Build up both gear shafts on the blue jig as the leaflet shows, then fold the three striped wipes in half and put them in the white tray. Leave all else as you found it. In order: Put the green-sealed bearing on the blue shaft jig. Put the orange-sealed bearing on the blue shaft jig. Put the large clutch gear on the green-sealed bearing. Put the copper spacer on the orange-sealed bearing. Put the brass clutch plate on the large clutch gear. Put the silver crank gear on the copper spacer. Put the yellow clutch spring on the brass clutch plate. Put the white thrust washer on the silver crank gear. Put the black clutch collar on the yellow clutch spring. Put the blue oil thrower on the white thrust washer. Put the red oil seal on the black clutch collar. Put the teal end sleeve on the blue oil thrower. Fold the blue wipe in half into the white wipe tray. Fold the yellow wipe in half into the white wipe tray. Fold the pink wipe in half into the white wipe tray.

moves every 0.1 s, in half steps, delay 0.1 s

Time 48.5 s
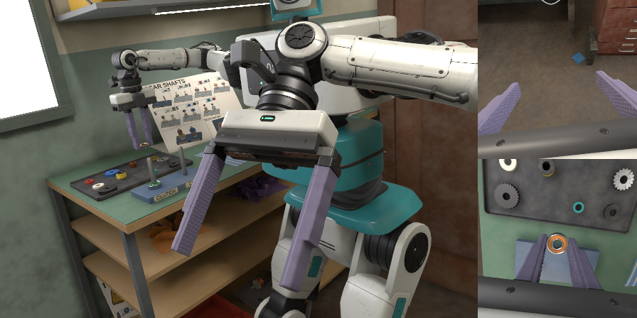C518 R417573541499600500573500568034e475517590 L489554333457570442419500559128e585525344

R575496485e544496511
R566500488e538504509
R548502493e530504506
R530502495
R514500497
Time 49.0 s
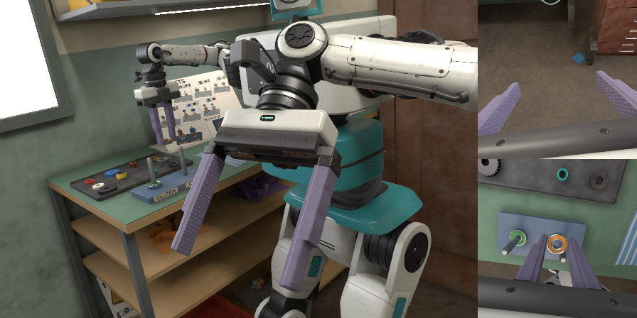C518 R435572538500600500573500568034e485517593 L489554333457569442419500559128e585525344

hold
hold
hold
R510500495
R521500489
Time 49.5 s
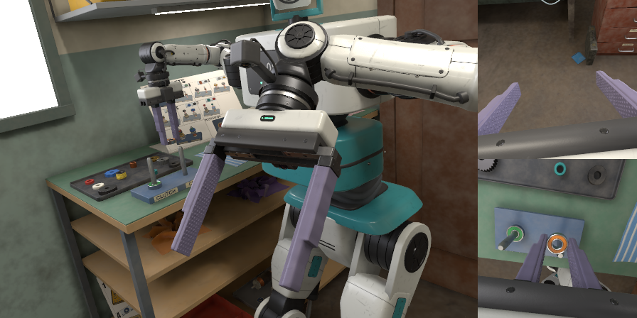C518 R436572537500600500573500568034e485517593 L489554333457570442419500559128e585524344

R528500485
R529502484
R521506489
R511508494
hold
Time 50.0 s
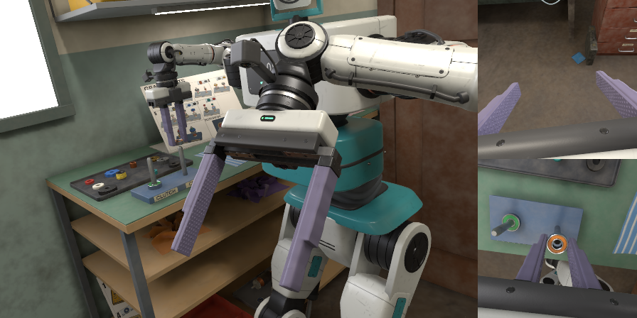C518 R442574534500600500573500568034e488517593 L489554333457570442419500559128e585524344

R501502499
R500502500
hold
hold
R500504500
R500508500
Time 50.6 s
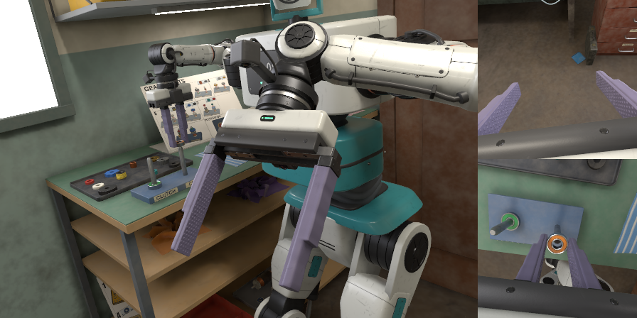C518 R443574534500600500573500568034e488517593 L489554333457570442419500559128e585524344

R500510500
R500512500
R500512500
R500510500
R500510500
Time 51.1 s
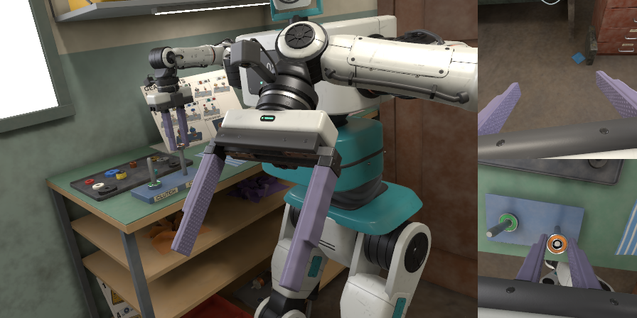C518 R443577534500600500573500568034e488517593 L489554333457570442419500559128e585524344

R500510500
R500510500
R500512500
R500512500
R500510500
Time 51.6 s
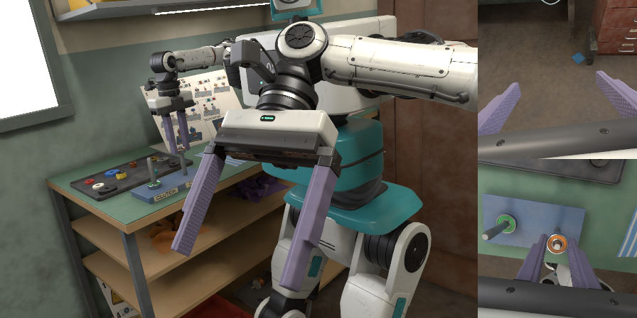C518 R443581534500600500573500568034e489516593 L489554333457570442419500559128e585524344

R500510500
R500510500
R500510500
R500512500
R500512500
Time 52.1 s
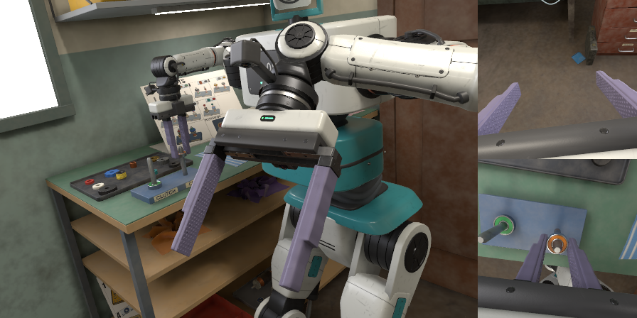C518 R443583534500600500573500568034e489516593 L489554333457570442419500559128e585524344

R500510500e500506500
R500510500
R500510500
R500510500
R500512500
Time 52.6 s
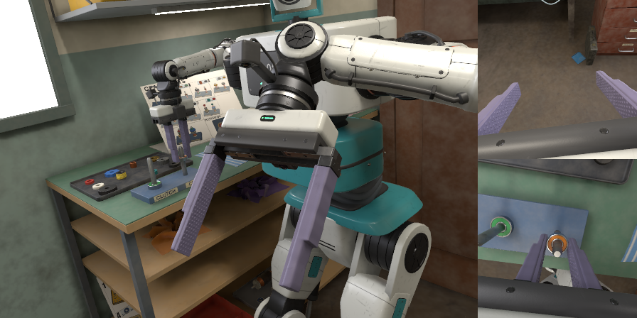C518 R443587534500600500573500568034e489516593 L489554333457570442419500559128e585525344

R500512500
R500510500
R500510500
R500512500
R500512500
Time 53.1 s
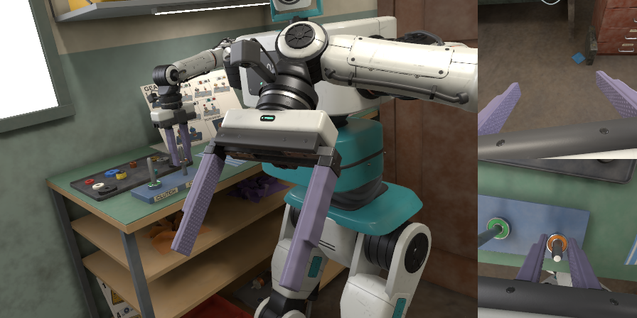C518 R443590534500600500573500568034e488516593 L489554333457570442419500559128e585525344

R500510500
R500510500
R500510500
R500510500
R500510500
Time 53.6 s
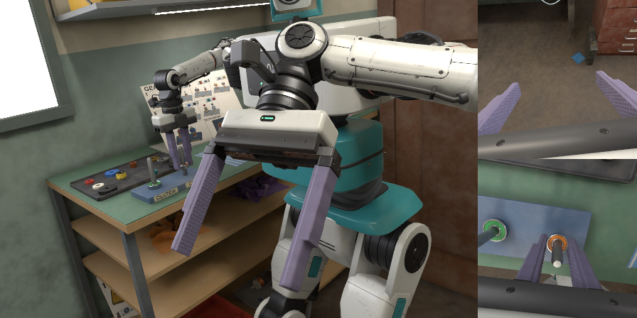C518 R443593534500600500573500568034e488515593 L489554333457570442419500559128e585525344

R500512500
R500512500
R500510500
R500510500
R500510500
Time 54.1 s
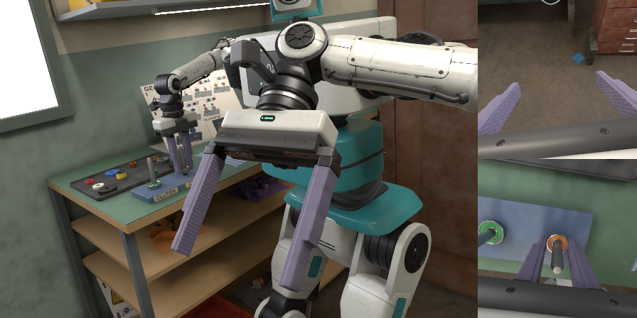C518 R443596534500600500573500568034e487515593 L489554333457570442419500559128e585525344

R500510500
R500508500
R500506500
R500504500
R500504500
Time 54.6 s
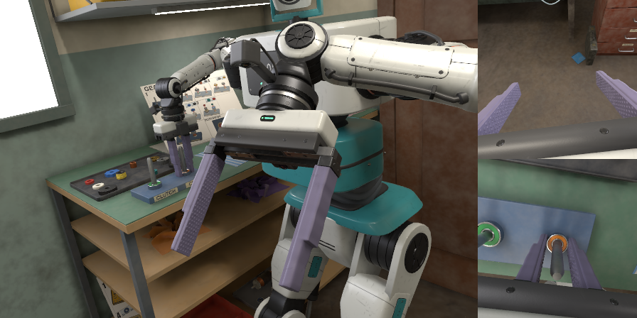C518 R443598534500600500573500568034e487515593 L489554333457570442419500559128e585525344

R500504500
hold
R500506500
R500508500
R500500500
hold
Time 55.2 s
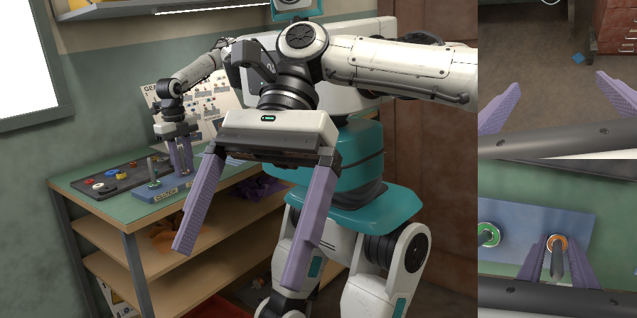C518 R443599534500600500573500568034e487515593 L489554333457569442419500559128e585525344

hold
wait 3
R500500500500500500512
hold
hold
hold
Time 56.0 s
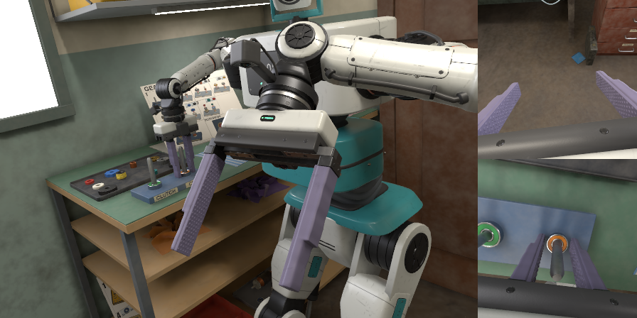C518 R443599534500600500573500568046e487515593 L489554333457570442419500559128e585525344

hold
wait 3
R500482500
R496466504500498500514
R478470523
R457480539500500500524
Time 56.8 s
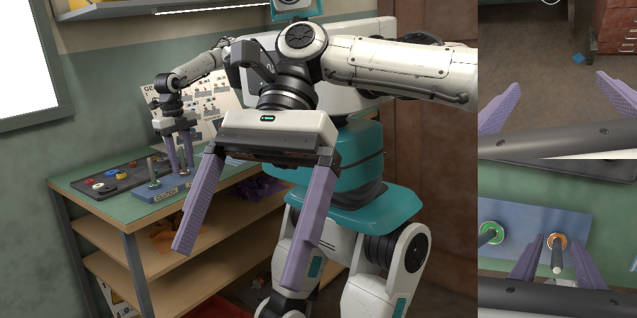C518 R441593536500600500572500569046e488514593 L489554333457570442419500559128e585525344

R440488537
R430494522e459512494
R425498504
R425498490
R426498482
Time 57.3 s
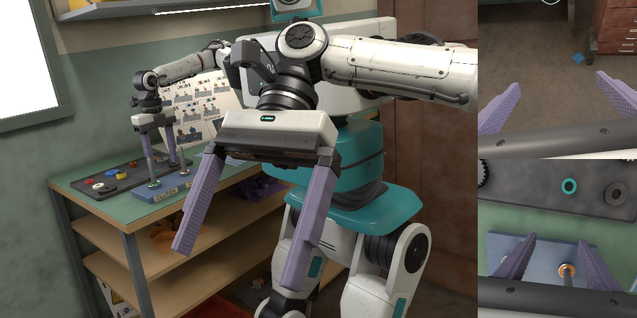C518 R422591540501600499573500569070e477516591 L489554333457570442419500559128e585525344

R426500480
R426500480501500501500
R426500480
R424500478
R426500477
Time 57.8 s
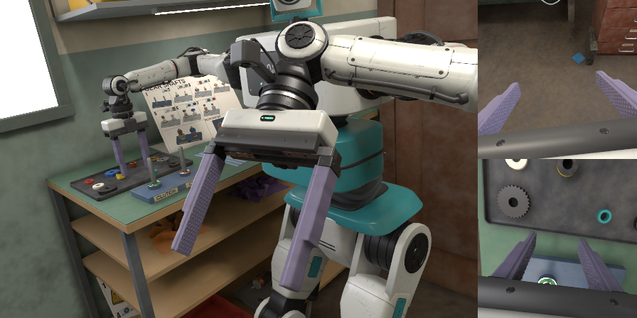C518 R401591534501600500573499569070e458520583 L489554333457569442419500559128e585525344

R427500478
R427502481
R434512485
R449522490
R467524497
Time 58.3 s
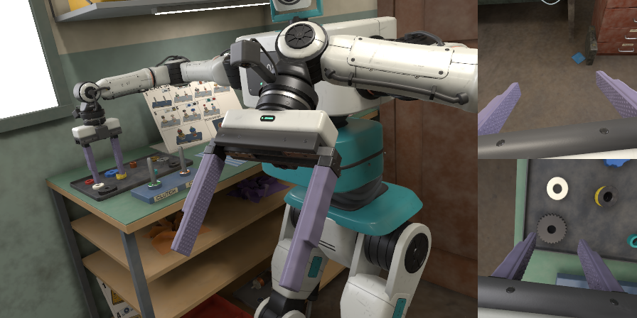C518 R383594529501600500573499569070e444524572 L489554333457570442419500559128e585525344

R484520502
R496512504
hold
hold
hold
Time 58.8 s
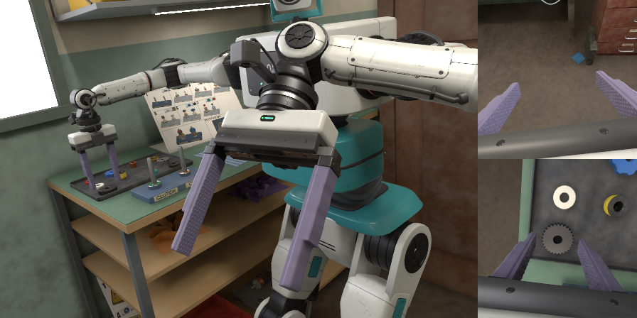C518 R381597530500600500573500569070e443525571 L489554333457570442419500559128e585525344

R500502500500500500495
R500506500500502500500
R501510501
R501512501
R500512500
R499510499
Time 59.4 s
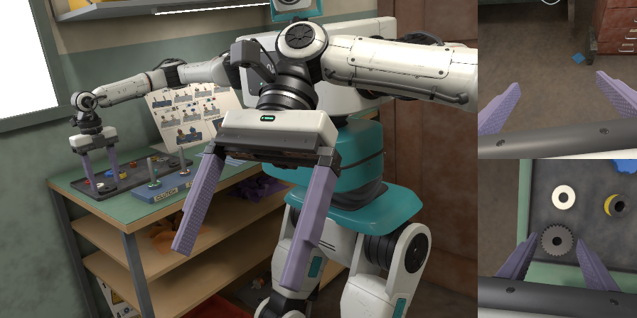C518 R381600530500600500573500568065e443525571 L489554333457570442419500559128e585525344

R500510500
R500510500
R500510500
R500510500
R500508500
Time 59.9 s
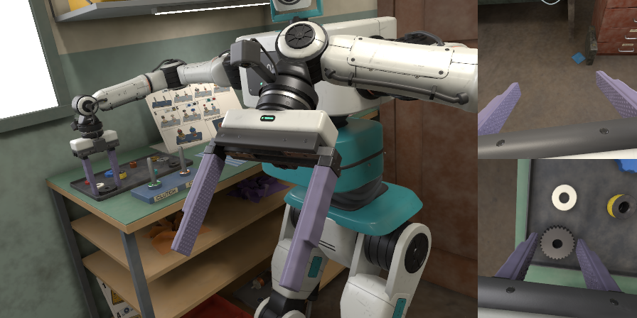C518 R381602530500600500573500568065e443525571 L489554333457570442419500559128e585525344

hold
hold
hold
R500500500500500500493
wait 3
R500500500500500500493
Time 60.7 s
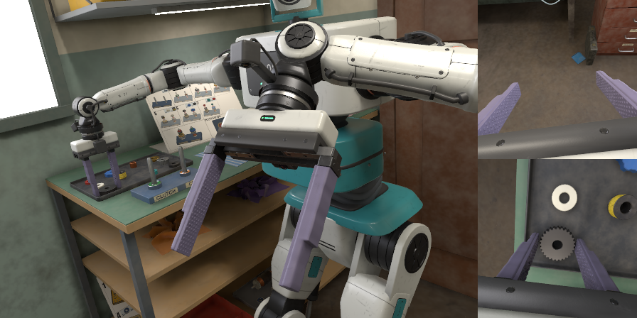C518 R381603530500600500573500568058e443525571 L489554333457570442419500559128e585525344

hold
R500500500500500500493
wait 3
R501480499
R501458499
R501432499499500501500
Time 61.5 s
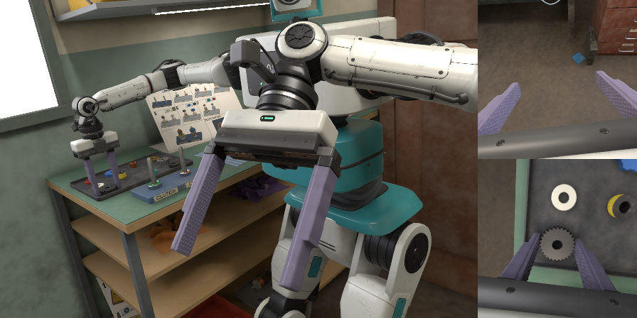C518 R381600530500600500573500568058e443525571 L489554333457570442419500559128e585525344

R507418498
R521416495
R538422489
R556438484
R569454480
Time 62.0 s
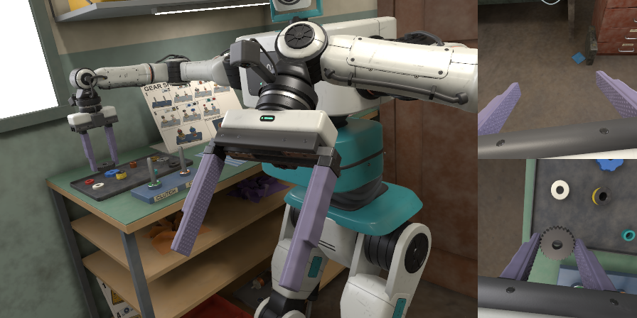C518 R389578528499600500573501568058e447522575 L489554333457570442419500559128e585525343

R577468479
R580480476
R577490476
R569496480
R550500484e514504511
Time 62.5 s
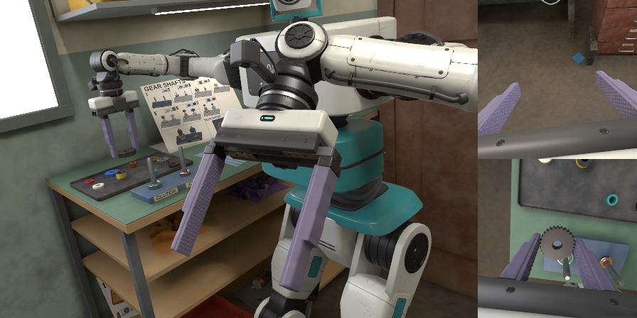C518 R408573522499600500573501568058e455520581 L489554333457570442419500559128e585525343

R534500490
R515500495
hold
hold
hold
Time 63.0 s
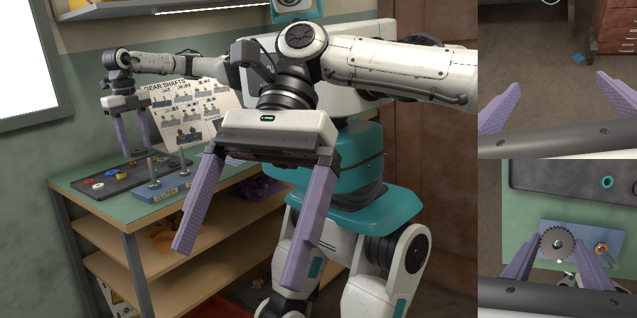C518 R414573521500600500573500568058e456521581 L489554333457570442419500559128e584525343

R508498494
R517496488
R524496484
R528496482500498500500
R529498481
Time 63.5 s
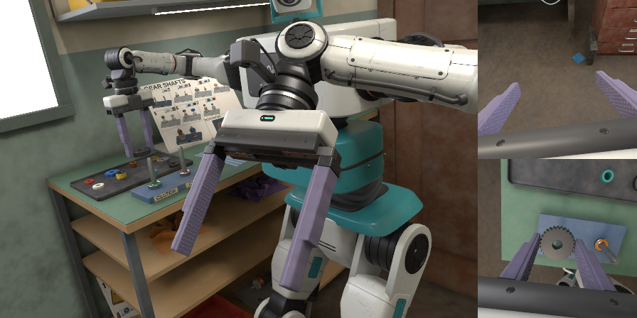C518 R418572518500600500573500568058e456521581 L489554333457570442419500559128e584525343

R526500484
R517504488
R507506496
hold
hold
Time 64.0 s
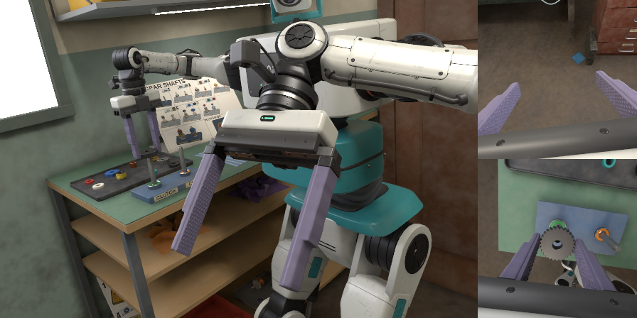C518 R423573515500600500572500569058e455521581 L489554333457570442419500559128e584525343

hold
R500502500
R500506500501502499500
R500508500
R500510500
R500510500
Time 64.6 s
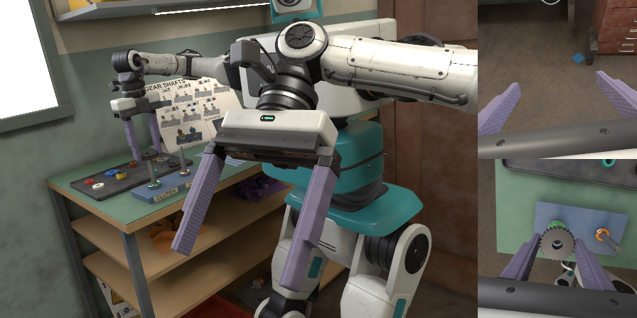C518 R423575515501600501573499568058e455521581 L489554333457570442419500559128e584525343

R500508500
R500508500
R500510500
R500510500
R500508500
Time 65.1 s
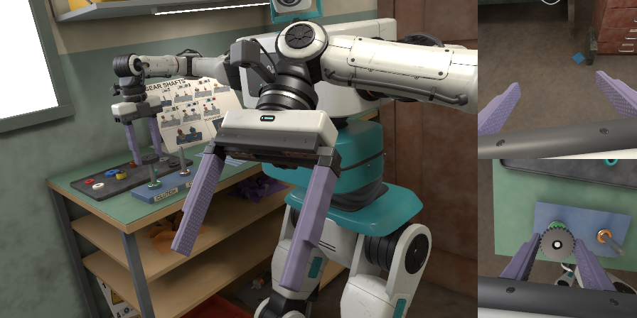C518 R423579515500600500573499568058e456520581 L489554333457570442419500559128e584525343

R501508501
R501510501
R500510500
R500508500
R500508500
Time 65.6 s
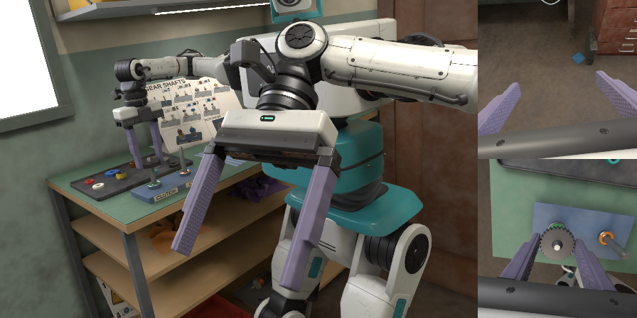C518 R423581515500600500573499568058e456520582 L489554333457570442419500559128e584525343

R501510499
R501510499
R500508500
R500508500
R500510500
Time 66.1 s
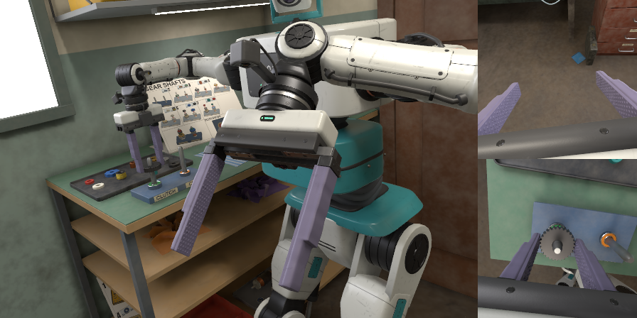C518 R423584515501600500573499568058e456520582 L489554333457570442419500559128e584525343

R500510500
R500508500
R501508501
R500510500
R500510500
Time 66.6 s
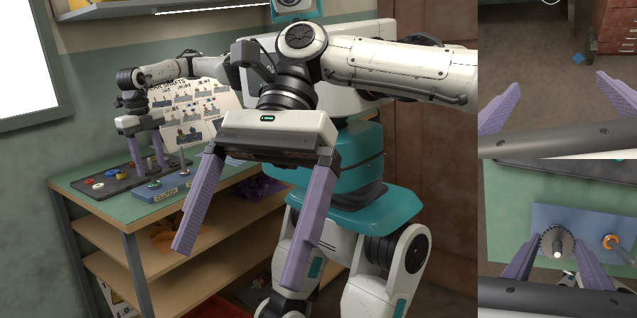C518 R423587515500600500573499568058e456520582 L489554333457570442419500559128e584525343

R500508500
R500508500
R500510500
R501510499
R501508499
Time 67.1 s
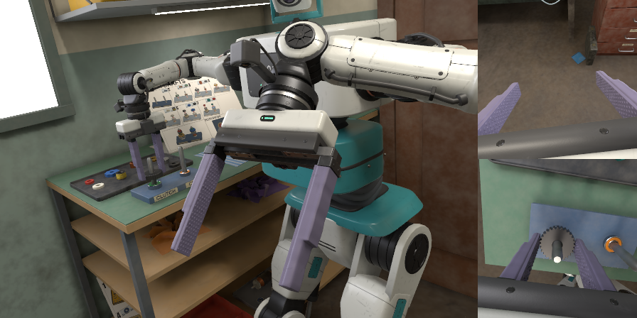C518 R423590515500600500573499568058e456520582 L489554333457570442419500559128e584525343

R500508500
R500510500
R500510500
R500508500
R501508501
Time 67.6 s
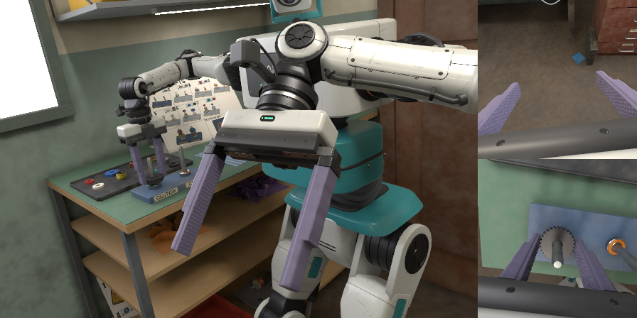C518 R423593515500600500573499568058e456520582 L489554333457570442419500559128e584525343

R500506500
R500502500
R500502500
R500502500
R500502500
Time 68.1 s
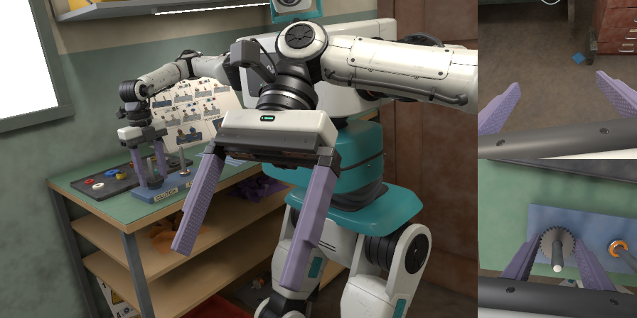C518 R423595515500600500573499568058e456520582 L489554333457570442419500559128e584525343

R500504500
R500506500
R500498500
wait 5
R500500500500500500512
hold
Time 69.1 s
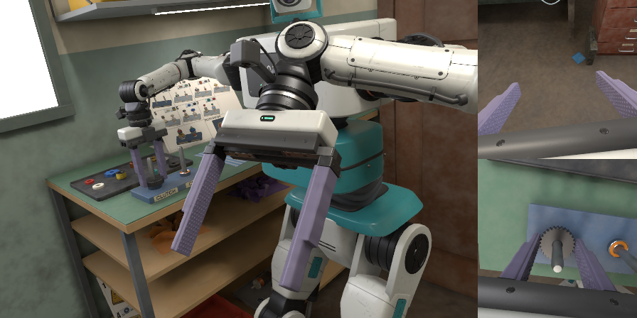C518 R423595515500600500573499568058e456520582 L489554333457570442419500559128e584525343

hold
hold
hold
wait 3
R500484500499500501500
R497468503
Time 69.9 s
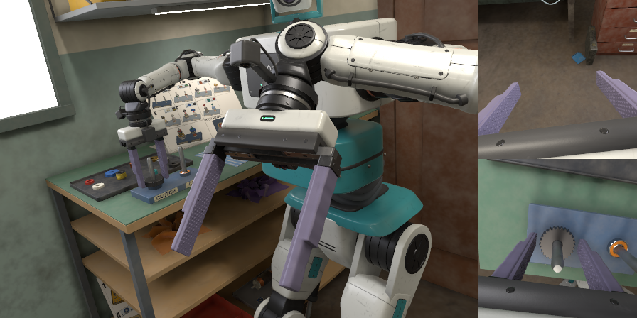C518 R423592515500600500573500568070e457520582 L489554333457570442419500559128e584525343

R484466520
R467474538
R459484549
R456494558500500500495
R461498562
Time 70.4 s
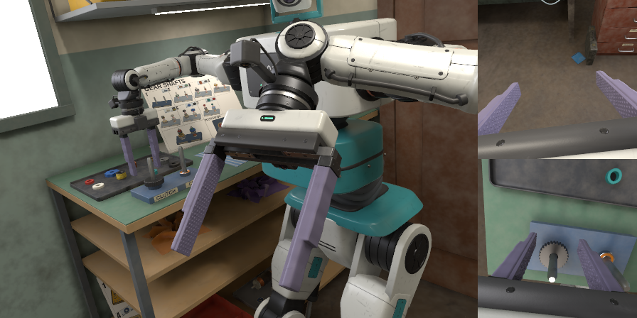C518 R414587526500600499573500568070e461518584 L489554333457570442419500559128e584525343

R467500565501500501493
R470502567
R470504567
R470504567500500500494e517500508
R471504569e511504505
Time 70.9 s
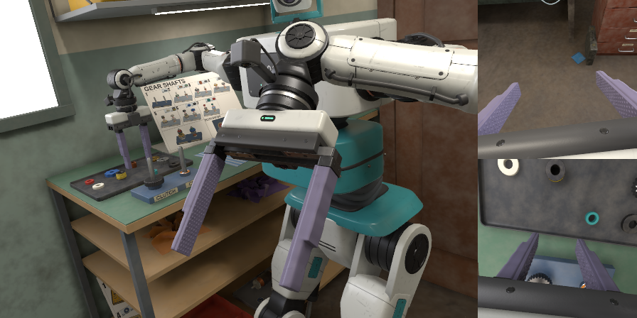C518 R404588546500600499573500568057e467516587 L489554333457570442420500559128e584525343

R471502569501500501496
R471502569501500501492
R472504567
R471504566501500501496
R470504567
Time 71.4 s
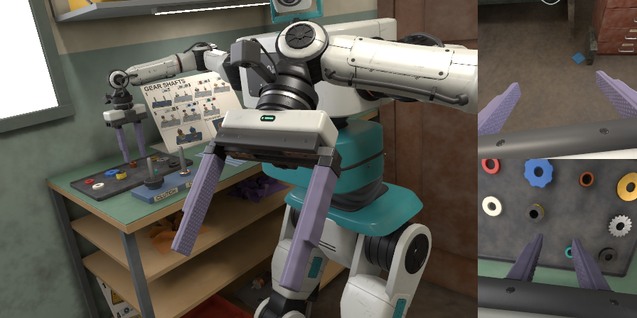C518 R396589565500600500573501568045e468516588 L489554333457570442420500559128e584525343

R470502567501500501495
R471502566
R472506565
R473516557
R479524546
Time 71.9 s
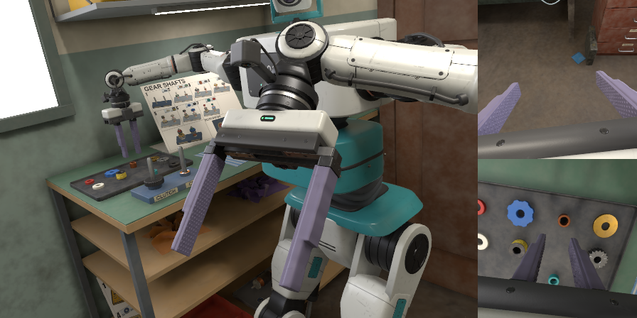C518 R389591581499600499573501568040e464517586 L489554333457570442420500559128e584525343

R485526527
R492520512
R497512503
hold
hold
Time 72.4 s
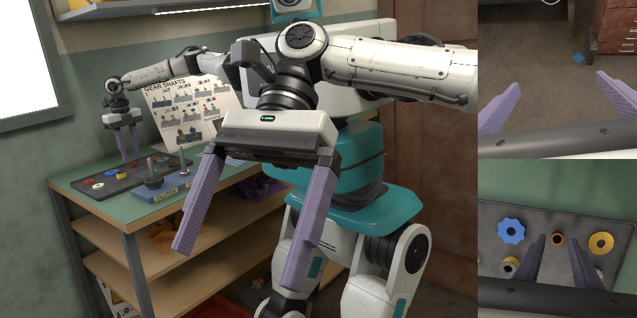C518 R387595585499600500573501569040e462518585 L489554333457570442419500559128e584525343

hold
hold
R499504501500500497500
R499508501
R499510499
R501510499
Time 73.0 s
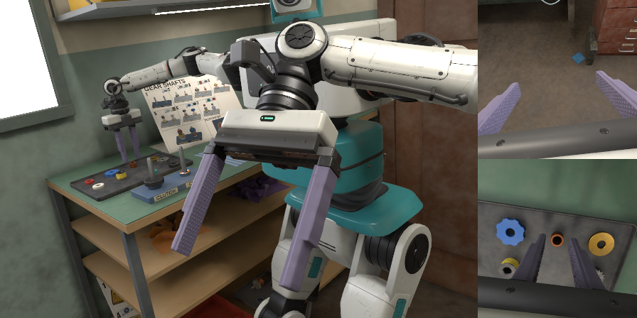C518 R387597585500600500573500569040e461518584 L489554333457570442419500559128e584525343

R501510499
R500510500
R499510499
R500508500
R500508500
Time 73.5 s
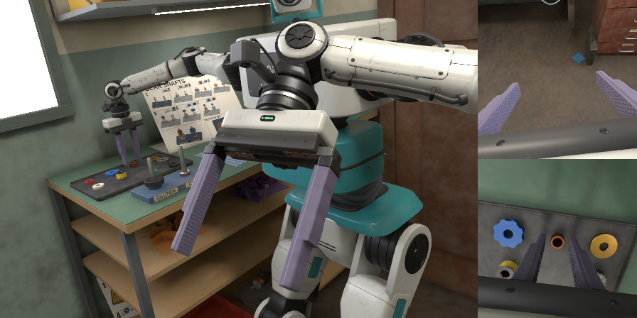C518 R387600585500600500573500569040e460518584 L489554333457570442419500559128e584525343

R500510500
R500510500
R500510500
R500510500
R500508500
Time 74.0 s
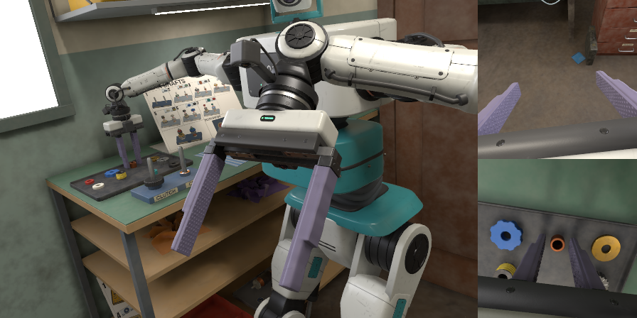C518 R387602585500600500573500569040e460518584 L489554333457570442419500559128e584525343

R500504500
hold
hold
R500500500500500500495
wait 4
R500500500500500500495
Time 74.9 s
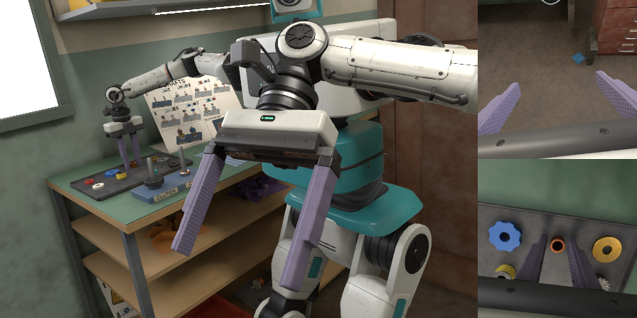C518 R387603585500600500573500569035e460519584 L489554333457570442419500559128e584525343

hold
R500500500500500500495
hold
R500500500500500500495
hold
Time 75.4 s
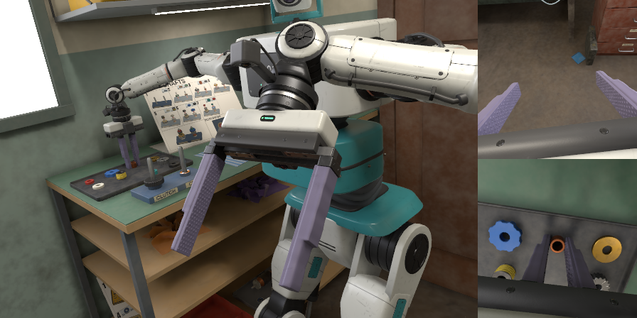C518 R387603585500600500573500569024e460519584 L489554333457570442419500559128e584525343

hold
hold
R500500500500500500495
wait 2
R500478500e507504504
R500454500e511502505
R504432498e513498507
R510420493500500500500
